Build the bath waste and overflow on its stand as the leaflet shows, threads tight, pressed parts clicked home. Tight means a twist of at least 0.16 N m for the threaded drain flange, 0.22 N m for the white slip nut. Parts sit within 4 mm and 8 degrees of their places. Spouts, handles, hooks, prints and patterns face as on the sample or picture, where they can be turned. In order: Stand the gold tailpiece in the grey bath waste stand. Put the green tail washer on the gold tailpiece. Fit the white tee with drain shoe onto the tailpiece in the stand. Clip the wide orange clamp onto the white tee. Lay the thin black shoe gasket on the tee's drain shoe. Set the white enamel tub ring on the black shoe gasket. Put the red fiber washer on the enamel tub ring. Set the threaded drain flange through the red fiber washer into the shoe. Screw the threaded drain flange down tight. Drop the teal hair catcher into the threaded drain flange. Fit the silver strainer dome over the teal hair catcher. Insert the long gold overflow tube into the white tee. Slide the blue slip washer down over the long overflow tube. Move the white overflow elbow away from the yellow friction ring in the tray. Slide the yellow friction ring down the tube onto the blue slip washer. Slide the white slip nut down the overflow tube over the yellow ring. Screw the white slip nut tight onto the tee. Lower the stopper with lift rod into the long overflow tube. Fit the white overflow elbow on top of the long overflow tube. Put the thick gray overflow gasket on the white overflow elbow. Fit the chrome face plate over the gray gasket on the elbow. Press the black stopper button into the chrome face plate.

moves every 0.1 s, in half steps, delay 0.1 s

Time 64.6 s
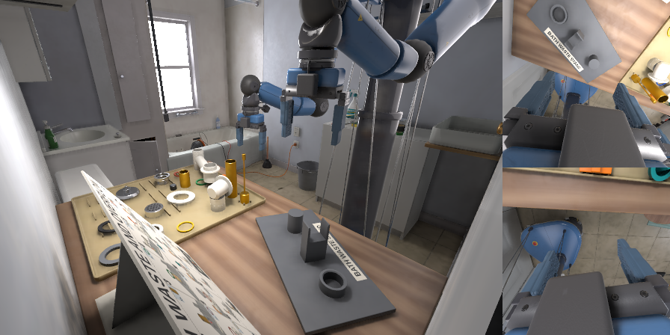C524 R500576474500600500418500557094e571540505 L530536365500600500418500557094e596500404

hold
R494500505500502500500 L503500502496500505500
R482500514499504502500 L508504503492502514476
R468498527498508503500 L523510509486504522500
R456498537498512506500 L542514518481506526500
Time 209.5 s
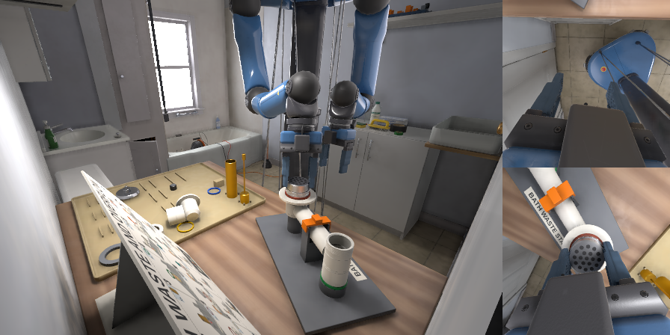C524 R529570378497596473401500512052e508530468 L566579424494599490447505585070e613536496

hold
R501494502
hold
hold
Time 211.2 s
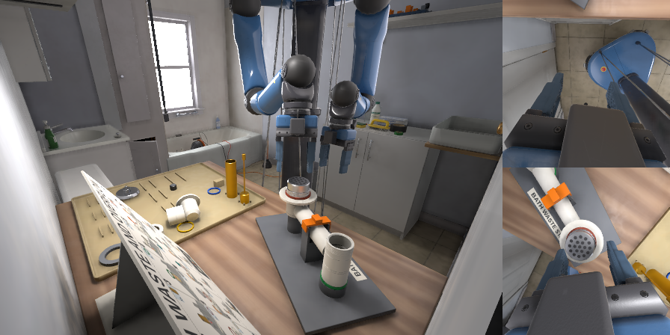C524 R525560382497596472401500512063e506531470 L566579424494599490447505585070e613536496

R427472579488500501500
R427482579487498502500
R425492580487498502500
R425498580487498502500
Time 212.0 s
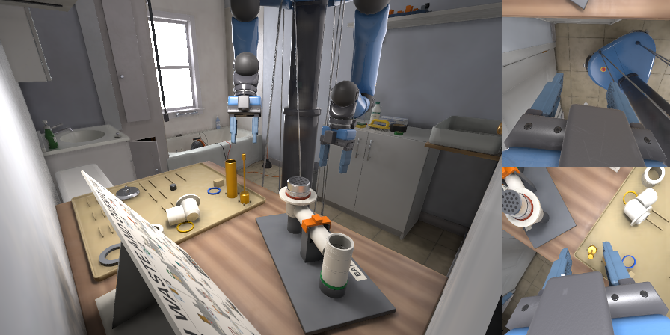C524 R493554416496588454400501509051e496540514 L566579424494599490447505585070e613536496

R462532542496500501500
R477528523
R490516510
hold
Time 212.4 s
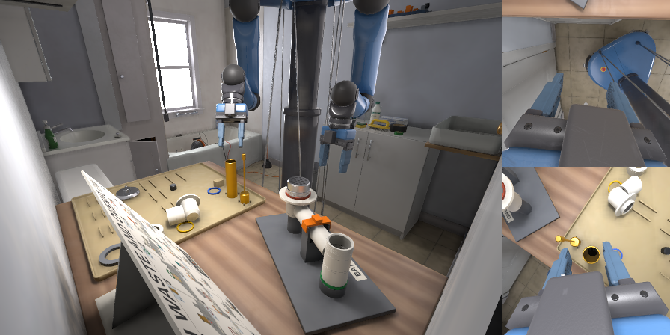C524 R484560426496587450400500509051e500537529 L566579424494599490447505585070e613536496

R500500500
hold
R498502501
R500514500
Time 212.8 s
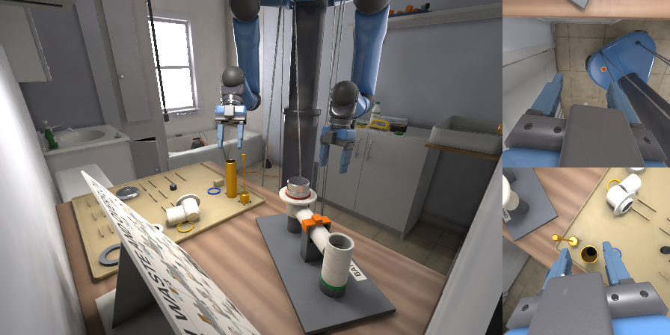C524 R483561426496587450400500509051e500537530 L566579424494599490447505585070e613536496

R500528500
R500538500
R500540500
R500536500
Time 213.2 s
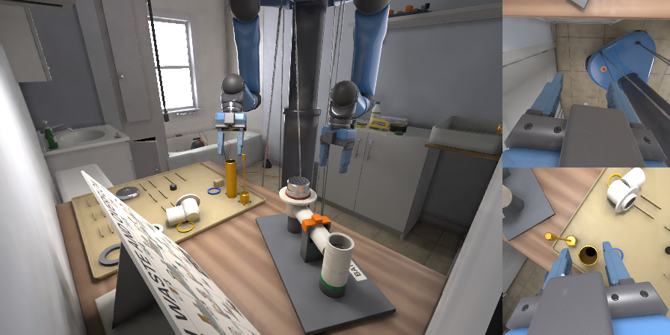C524 R483568426496587450400500509051e500537531 L566579424494599490447505585070e613536496

R498532501
R498530501
R500526500
R503520500
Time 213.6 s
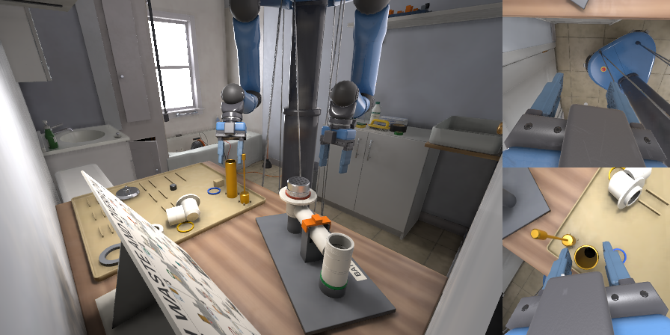C524 R483575426496587450400500509051e501536533 L566579424494599490447505585070e613536496

R501514502500500500460
R500508500498500501460
R500502500498500501460
hold
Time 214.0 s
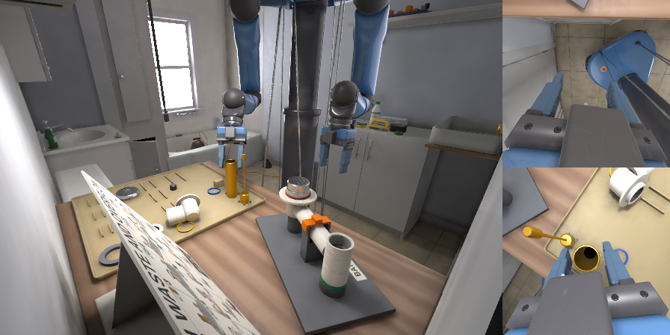C524 R483578426495586450400500509051e501536534 L566579424494599490447505585070e613536496

R500498500500500500460
R500500500500500500463
R500498500
R500486500
R499472498
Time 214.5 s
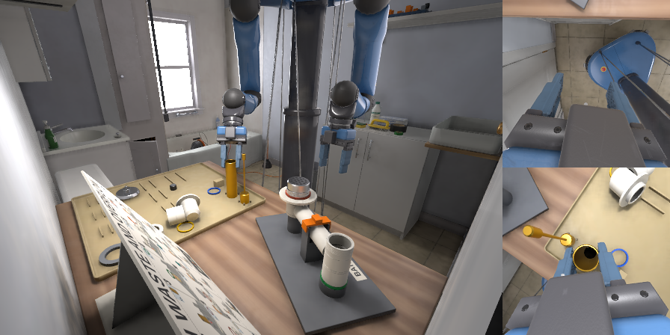C524 R483578427495586450400500509037e501536534 L566579424494599490447505585070e613536496

R499454498496500501500
R502434499488500501500
R506412495472500503500
R510396490459500506500
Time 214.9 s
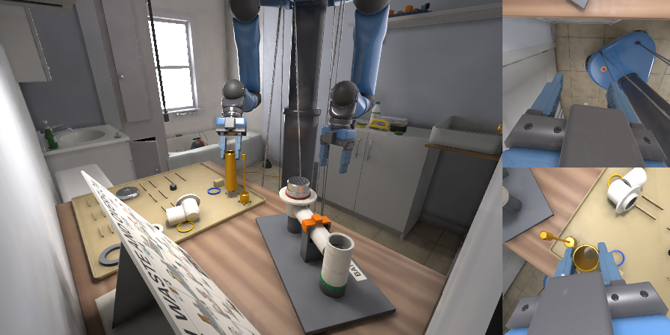C524 R483568426495584446400500509037e501536534 L566579424494599490447505585070e613536496

R511400484449500506500
R511412482444500505500
R513420478441500505500
R517420472440498503500
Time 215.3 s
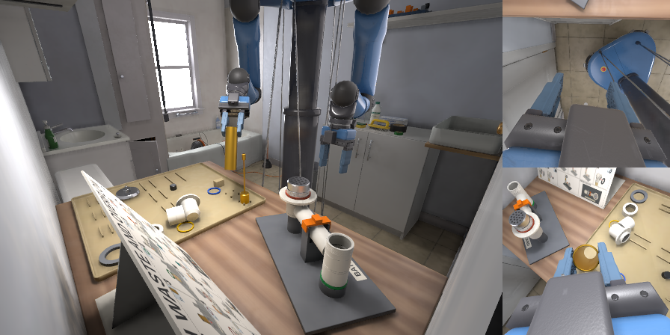C524 R486546423491559420400499510037e502531547 L566579424494599490447505585070e613536496

R524410462444498500500
R532400453451498495500
R539406443458496492500
R542420436467494490500
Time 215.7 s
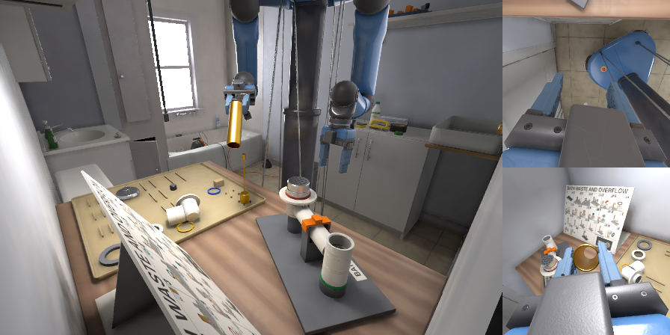C524 R491526415492521402400503509037e497529550 L566579424494599490447505585070e613536496

R544434429484494489500
R546450425504496489500
R546468425524498492500
R544484429539498495500
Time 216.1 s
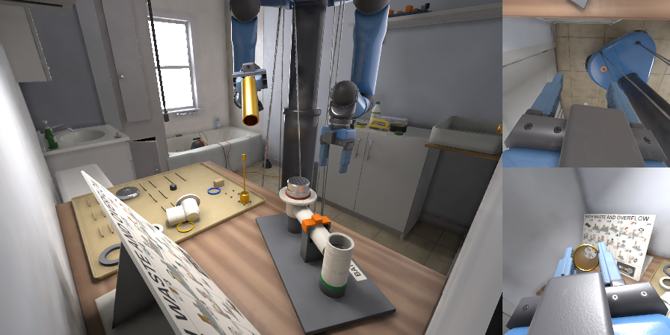C524 R500512399497509400401512504037e493537531 L566579424494599490447505585070e613536496

R542494430549496498500
R543504424554498499500
R545512420558500501500
R547522416558500504500
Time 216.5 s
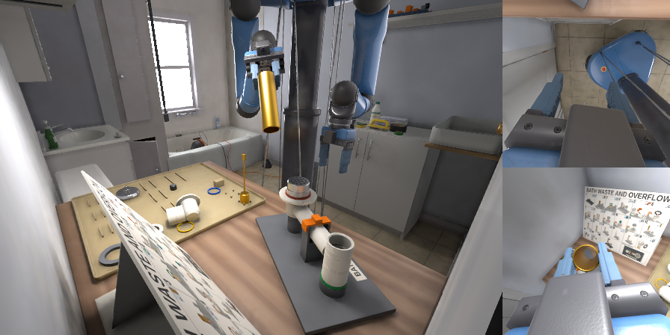C524 R510510383499544410401512507037e499539493 L566579424494599490447505585070e613536496

R547530416554500504500
R544538419546500505500
R541548421534500505500
R536560422520500503500
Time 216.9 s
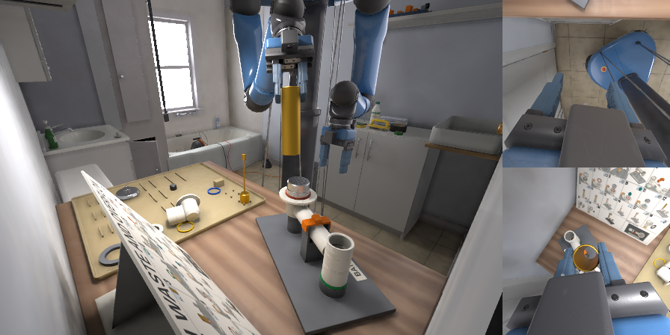C524 R520517363496576436401505511037e508525460 L566579424494599490447505585070e613536496

R531568429511500502500
R524572439510500500500
R516568452508500501500
R510552467507500502500
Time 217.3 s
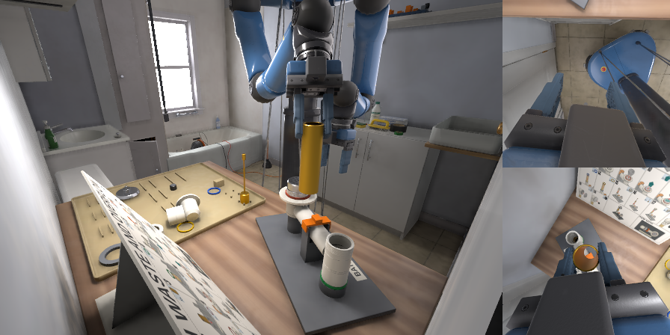C524 R528532347495584447401501512037e512516449 L566579424494599490447505585070e613536496

R507532482506500501500
hold
R500502500
R498500501
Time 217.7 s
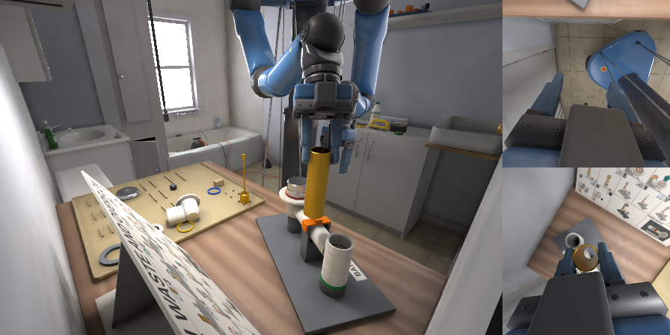C524 R529540342494587451401500512037e513513445 L566579424494599490447505585070e613536496

hold
hold
R512502489
R523506475498500501500
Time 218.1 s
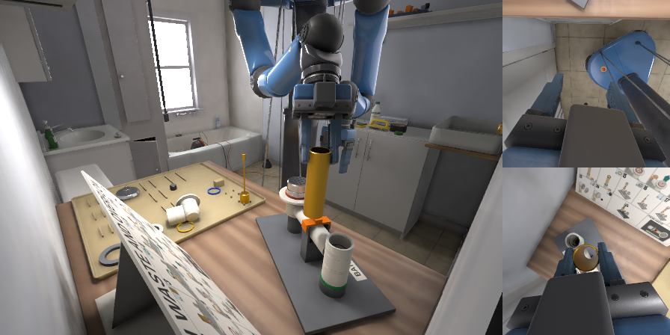C524 R529540343494587450401500512037e513513445 L566579424494599490447505585070e613536496

R533510465
R539512463
R535512466
R525512473
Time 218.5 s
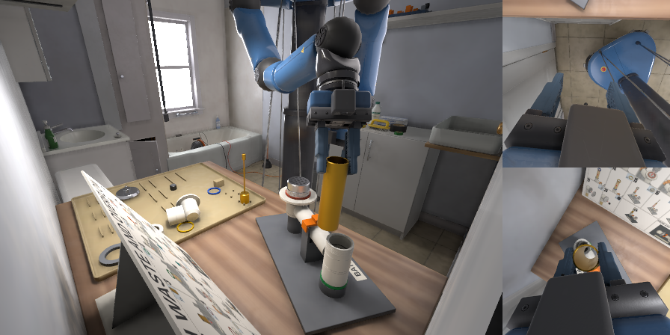C524 R536543335493586450401499512037e517506440 L566579424494599490447505585070e613536496

R515516486
R505518496
R500518500
R498516501
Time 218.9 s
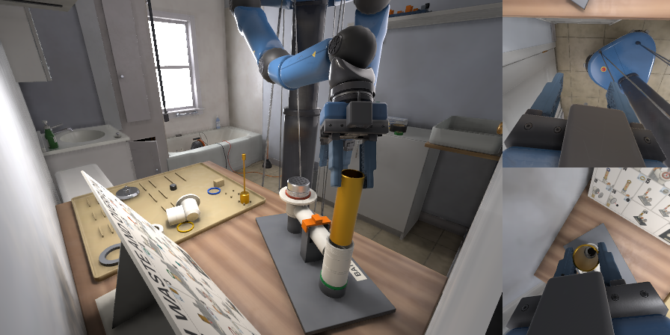C524 R540547331493586450401500512037e519501437 L566579424494599490447505585070e613536496

R498518501
R501522502
R501522502
R500514500
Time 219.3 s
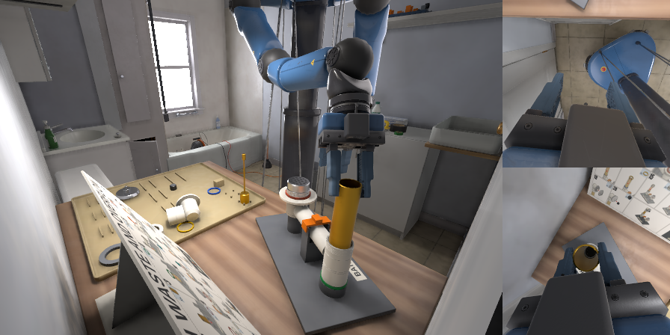C524 R539551332494586450401500512037e519502437 L566579424494599490447505585070e613536496

R498506501
hold
hold
R500502500
